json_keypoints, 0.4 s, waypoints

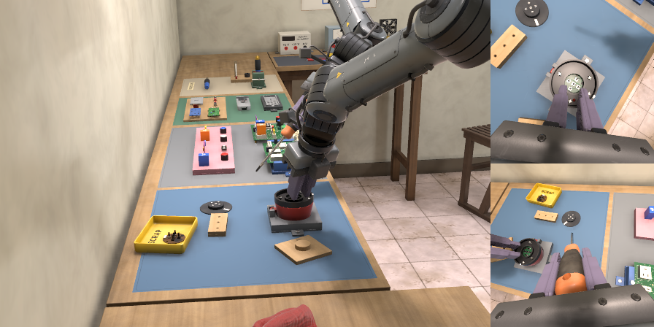R 315 -137 172, 67 23 -71, 32 -95 -1, 33. L 337 46 80, 17 -42 -89, -92 -39 0, 19. Base. Camera 506 1176 544, -5 -94 -33, -100 7 -4
{"right": {"points": [235.0, -164.4, 257.3, 306.5, -111.7, 172.4, 323.5, -161.6, 172.1]}, "left": {"points": [316.1, 96.3, 186.8, 319.0, 38.3, 80.0, 354.8, 53.2, 79.9]}, "base": [0.0, 0.0, 0.000]}

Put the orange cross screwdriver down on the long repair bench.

{"right": {"points": [235.1, -164.5, 257.4, 308.7, -118.0, 172.5, 321.5, -155.6, 172.3]}, "left": {"points": [316.2, 96.2, 186.8, 319.1, 38.3, 80.0, 354.8, 53.2, 79.9]}}
